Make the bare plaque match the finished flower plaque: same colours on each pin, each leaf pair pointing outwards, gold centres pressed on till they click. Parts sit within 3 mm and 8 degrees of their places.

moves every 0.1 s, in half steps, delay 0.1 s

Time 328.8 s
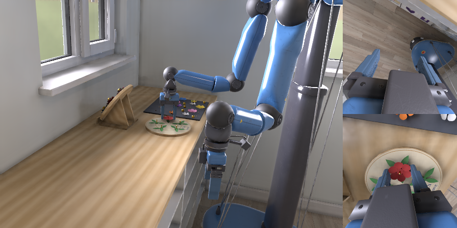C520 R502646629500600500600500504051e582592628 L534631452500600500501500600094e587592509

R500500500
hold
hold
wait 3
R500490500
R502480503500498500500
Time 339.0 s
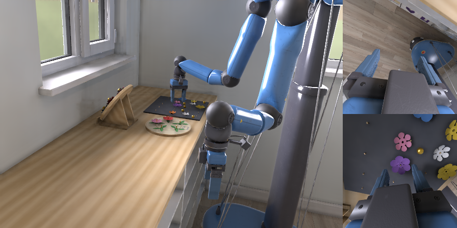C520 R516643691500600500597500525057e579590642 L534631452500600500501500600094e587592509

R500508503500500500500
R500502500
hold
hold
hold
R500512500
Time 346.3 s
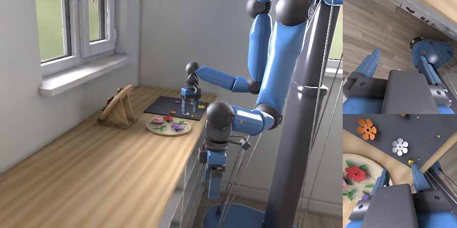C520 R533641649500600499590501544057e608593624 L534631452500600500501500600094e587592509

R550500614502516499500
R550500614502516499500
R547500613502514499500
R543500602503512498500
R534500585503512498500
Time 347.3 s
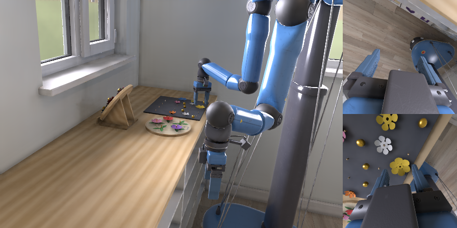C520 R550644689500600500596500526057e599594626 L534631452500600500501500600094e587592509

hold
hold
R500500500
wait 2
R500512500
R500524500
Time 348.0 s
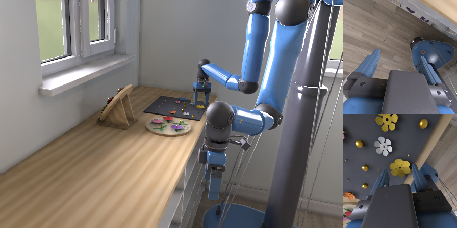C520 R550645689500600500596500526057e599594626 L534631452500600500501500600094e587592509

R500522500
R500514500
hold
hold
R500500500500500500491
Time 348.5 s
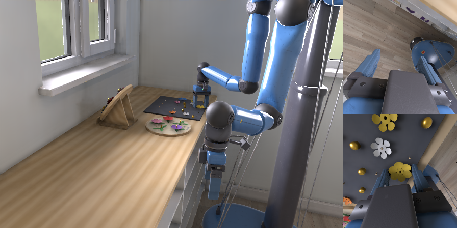C520 R550648689500600500597500526057e599594626 L534631452500600500501500600094e587592509

hold
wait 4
R500498500500500500496
hold
hold
hold
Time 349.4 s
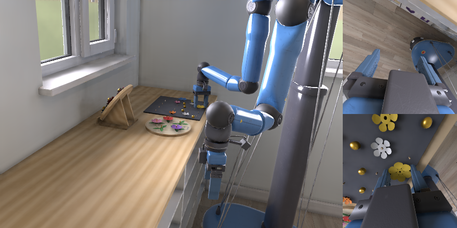C520 R550648689500600500596500526051e599594626 L534631452500600500501500600094e587592509

R500490500
R500480497
R492468486500498500500
R481462469
R468470447499496498500
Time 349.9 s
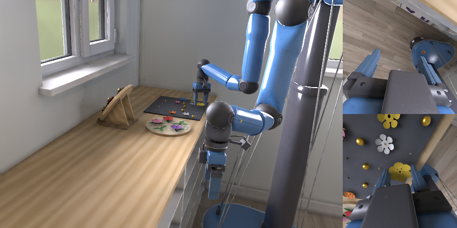C520 R548642686500600501596500527051e600593625 L534631452500600500501500600094e587592509

R455484428
R443494412498494501500
R435498399498492501500
R431500391498492501500
R430500390498494501500
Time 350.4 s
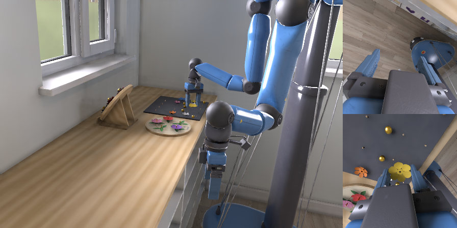C520 R532640661501600501595499533051e603593625 L534631452500600500501500600094e587592509

R429500388498494501500
R429500388498494501500
R430500390498492501500
R430500390496492501500
R429500388496494501500
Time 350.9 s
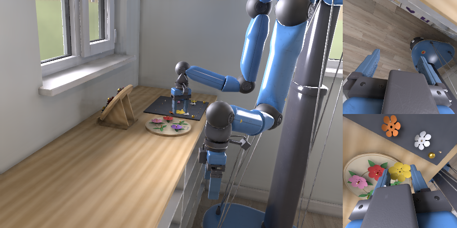C520 R513640630500600501592499539051e592593628 L534631452500600500501500600094e587592509

R430500390498494501500
R435500399498494501500
R441498409498494501500
R453498428
R465500446498496501500
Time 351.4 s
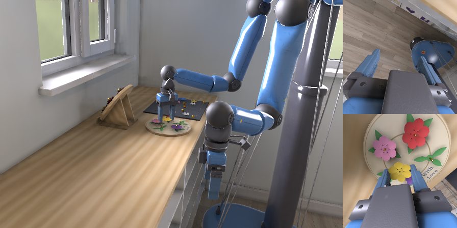C520 R497640605500600501590500543051e575590622 L533632452500600500501500600094e587592509

R481500469
R492498486
hold
hold
hold
hold
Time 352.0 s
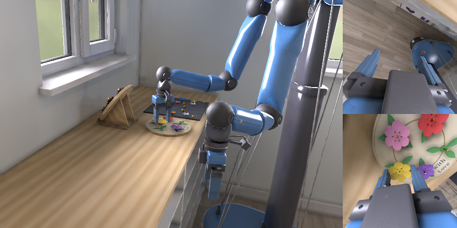C520 R494640600500600500590500544051e572589621 L534631452500600500501500600094e587592509

hold
R500506500
R500514500
R500514500
R500512500
R500514500
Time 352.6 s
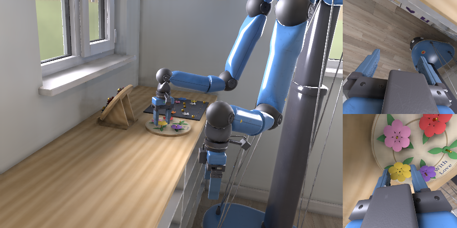C520 R494643600500600500590500544051e572589621 L534631452500600500501500600094e587592509

R500516500
R500514500
R500512500500500500510
R501506502500500500506
R500500500
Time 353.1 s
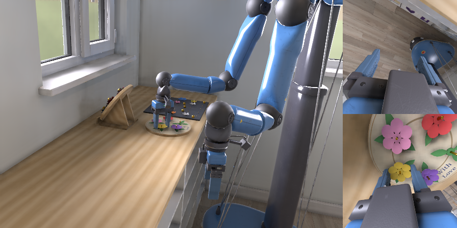C520 R494646600500600500590500544053e572589621 L534631452500600500501500600094e587592509

hold
R500500500
hold
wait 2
R500490500
R502480503
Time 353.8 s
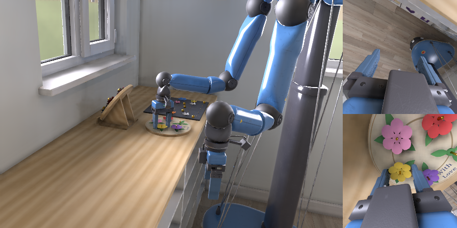C520 R494646600500600500590500544057e572589621 L534631452500600500501500600094e587592509

R505476516500502500500
R509478534
R516486559502502499500
R521496581502504499500
R525500603500506500500
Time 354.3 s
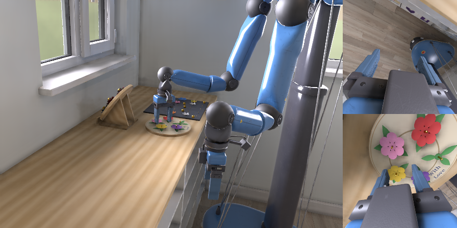C520 R497641610500600500590500543057e576591624 L534632452500600500501500600094e587592509

R528500616500506500500
R532500620500506500500
R532500623500506500500
R532500623502506499500
R532500623502506499500
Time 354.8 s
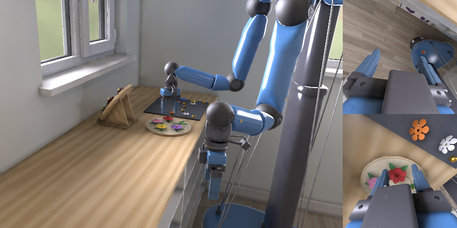C520 R505641642499600499593501537057e584592630 L534631452500600500501500600094e587592509

R533500625502506499500
R531500626502506499500
R530500624503506500500
R530500624503506500500
R530498624502504499500
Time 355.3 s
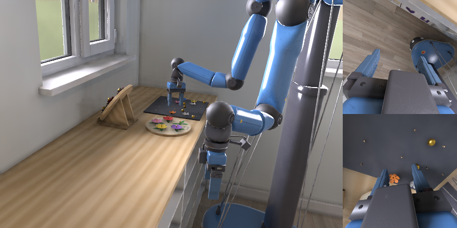C520 R513641676499600499595501532057e582592638 L534631452500600500501500600094e587592509

R531498626502504499500
R530500624502506499500
R530500622502506499500
R528498608502506499500
R522498592
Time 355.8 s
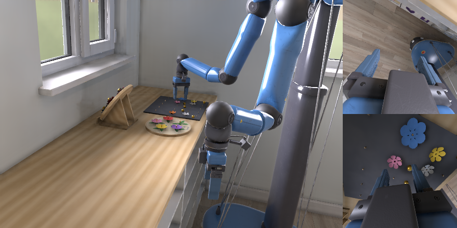C520 R522641709500600499596500527057e575587653 L534631452500600500501500600094e587592509

R515502567503504500500
R509506544
R505510522
R502514509
hold
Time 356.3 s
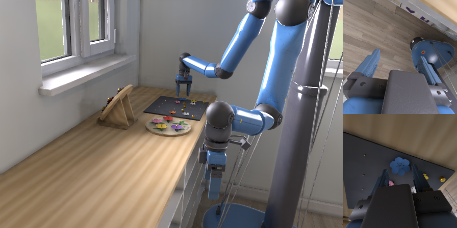C520 R525643723500600500597500525057e574584659 L534631452500600500501500600094e587592509

hold
hold
hold
hold
R499512498
R500524500
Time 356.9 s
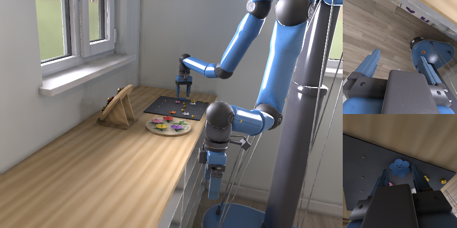C520 R525644723500600500597500525057e573584659 L534631452500600500501500600094e587592509

R500522500
R500512500
R500506500
hold
hold
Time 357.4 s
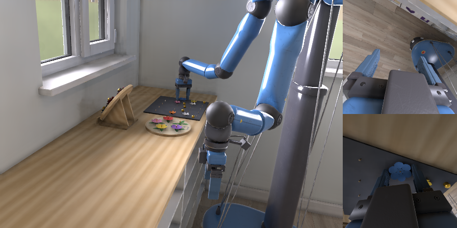C520 R525649723500600500597500525057e573584660 L534631452500600500501500600094e587592509

R500498500500500500491
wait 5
R502500499500500500496
hold
R500500500
hold
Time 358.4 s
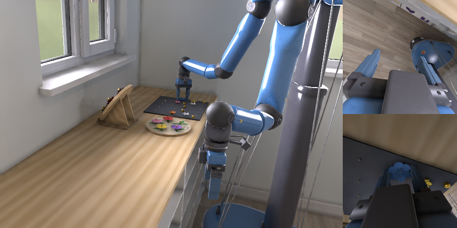C520 R525648723500600500597500525051e573584659 L534631452500600500501500600094e587592509

hold
R500490500
R500480497
R499468483500502500500
R499462463500504500500
R497470438500508500500
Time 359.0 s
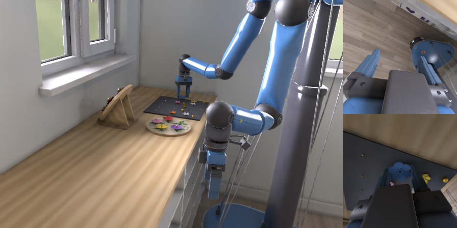C520 R525642719500600500597500523051e575586656 L534631453500600500501500600094e587592509

R494484415500510500500
R492494394499512498500
R490500378499514498500
R489502371498514501500
R491500369498514501500
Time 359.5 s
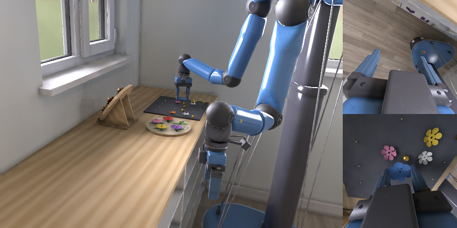C520 R522640690500600501599500512051e584592639 L534631452500600500501500600094e587592509

R491500369497516500500
R491502369497516500500
R491502369498514501500
R491502369498514501500
R491500369497516500500
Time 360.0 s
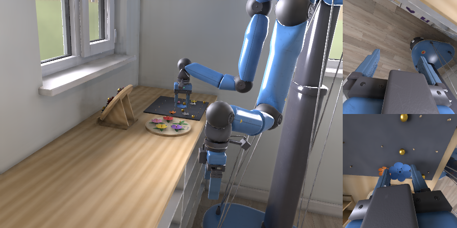C520 R520640654500600501600500498051e595593628 L534631452500600500501500600094e587592509

R491500369497516500500
R491502379498514501500
R492502391498512501500
R494500413497510500500
R494500438497508500500
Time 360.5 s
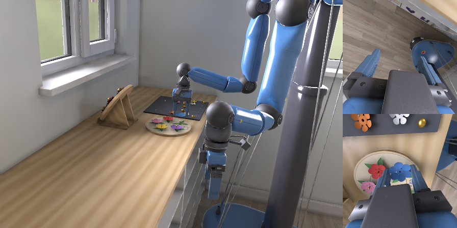C520 R518640624500600501599500485051e597594627 L534631452500600500501500600094e587592509

R497502464
R498502484
R499500496
hold
hold
hold
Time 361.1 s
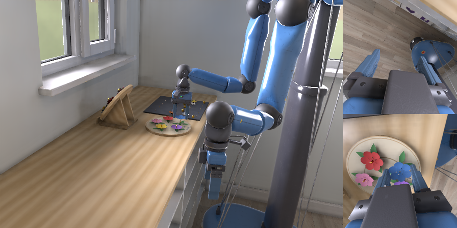C520 R517640619500600500599500484051e596594627 L534631452500600500501500600094e587592509

hold
R500504500
R500510500
R502512499
R502512499
R500514500
R500516500
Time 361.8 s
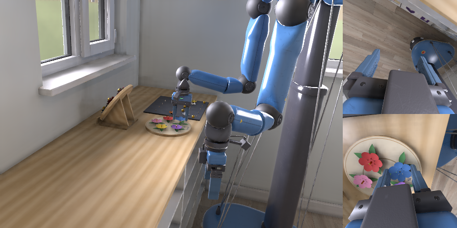C520 R518643619500600500599500484051e597594627 L534631452500600500501500600094e587592509

R500516500
R500512500500500500510
R500506500500500500506
hold
hold
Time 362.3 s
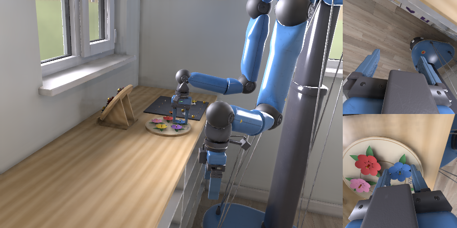C520 R517646619500600500599500484051e597594627 L534631452500600500501500600094e587592509

hold
hold
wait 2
R501490502
R501482504500502500486
R497478515
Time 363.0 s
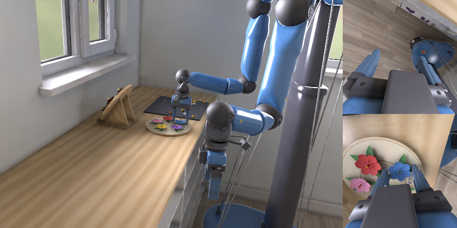C520 R518645619500600500599500483057e597594627 L534631452500600500501500600094e587592509

R492478532
R486486557500502500500
R483496578
R478500597502504499500
R474500608
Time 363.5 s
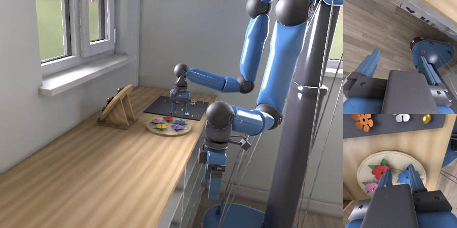C520 R514641633500600499598500482043e592593628 L534631452500600500501500600094e587592509

R476498601503504500500
R480500587
R485502565500502500500
R491504543500502500500
R495508522
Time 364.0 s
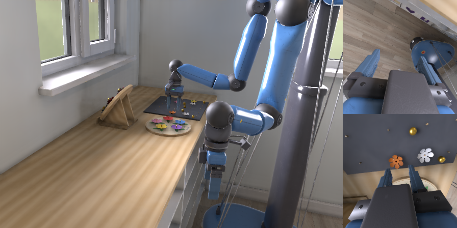C520 R509642656500600499598500478043e584592632 L534631452500600500501500600094e587592509

R499512506
R500508500
hold
hold
hold
hold
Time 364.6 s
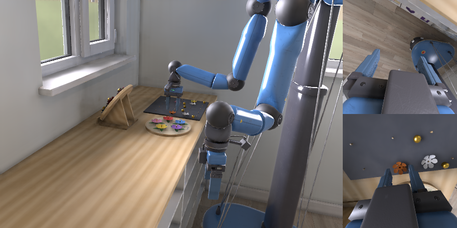C520 R508643658500600500598500478043e584592632 L534631452500600500501500600094e587592509

R500512500
R500524500
R500522500
R500514500
hold
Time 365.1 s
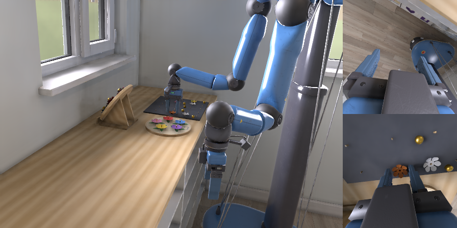C520 R508648658500600500598500478043e584592632 L534631452500600500501500600094e587592509

hold
R500500500500500500489
hold
hold
hold
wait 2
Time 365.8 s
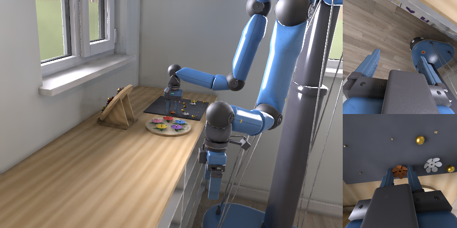C520 R508648658500600500598500478035e584592632 L534631452500600500501500600094e587592509

hold
R500498500500500500496
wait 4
R501498502
hold
hold
R500488500
R500476497500498500500
R495464484501494502500
R493460465500488500500
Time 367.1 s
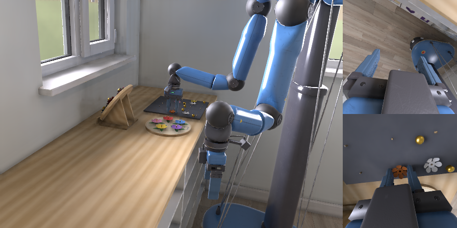C520 R508645658500600500598500479035e584592632 L533631453500600500501500600094e587592509

R487468442500480500500
R480480421500474500500
R476490399500466500500
R470494386501462502500
R470496378500460500500
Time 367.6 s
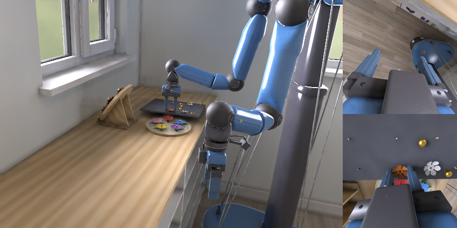C520 R503640637500600500600500503035e581592628 L534631452500600500501500600094e587592509

R471496380498460501500
R473498386498462501500
R476506396499464498500
R481506418499472498500
R485504443498480501500
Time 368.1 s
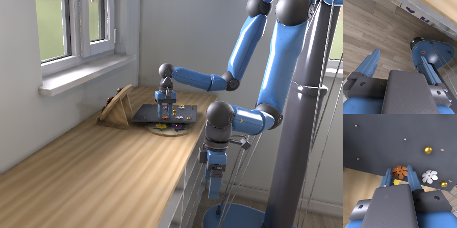C520 R496639607500600501593499537035e573590622 L534631453500600500501500600094e587592509

R492504468498488501500
R498502484
hold
hold
hold
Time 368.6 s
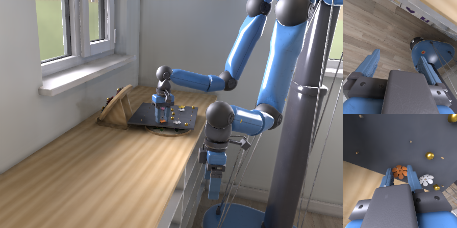C520 R495639600500600500590500544035e571589620 L534631452500600500501500600094e587592509

hold
hold
R500496500
R500492500
R501490502
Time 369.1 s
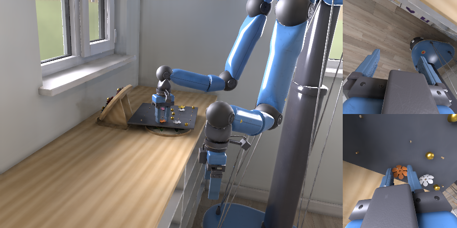C520 R495639600500600500590500544035e571589620 L534631452500600500501500600094e587592509

R502490503
R505490509
R508492514
R509496518
R509498521
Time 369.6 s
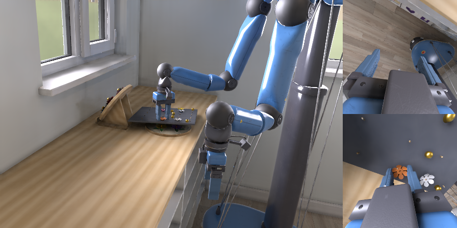C520 R496636602500600500590500544035e573590621 L534632452500600500501500600094e587592509

R508500519
R504500515
hold
hold
hold
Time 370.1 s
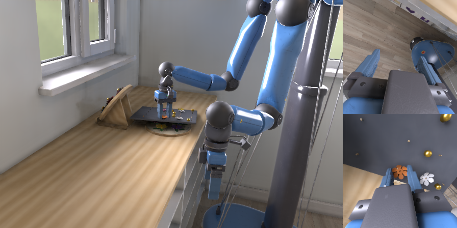C520 R497636606500600500590500544035e574590622 L534632452500600500501500600094e587592509

hold
hold
R501498504
R501496507
R503498513
R502498519
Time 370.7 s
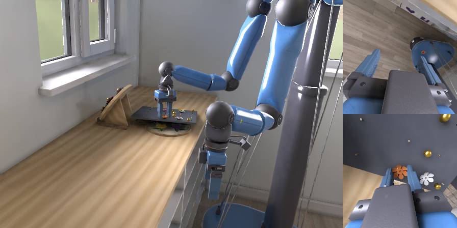C520 R497636607500600500590500544035e575590623 L534632452500600500501500600094e587592509

R503498523500500500500
R504498527
R505500532
R506504536
R504506537
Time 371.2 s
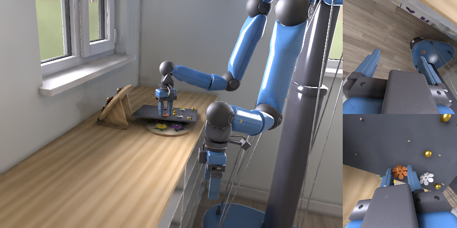C520 R498637615500600500590500544035e577591625 L534631452500600500501500600094e587592509

R506504539
R507504541
R507504541
R506502539
R506500536
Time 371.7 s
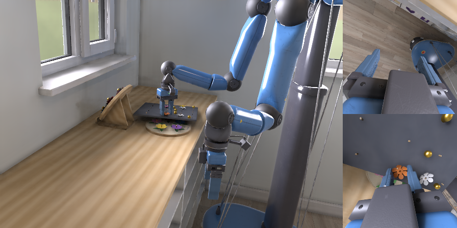C520 R500638626500600500590500544035e579591627 L533631452500600500501500600094e587592509

R505498532
R504498527
R502498522
R502498516
hold
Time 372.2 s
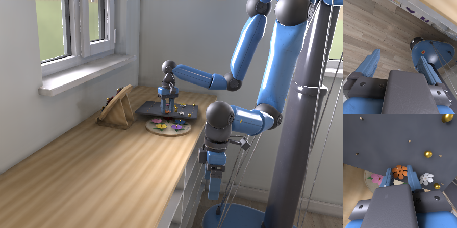C520 R500639633500600500590500544035e579592628 L533631452500600500501500600094e587592509

hold
hold
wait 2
R501496504
R500496510
R500498516
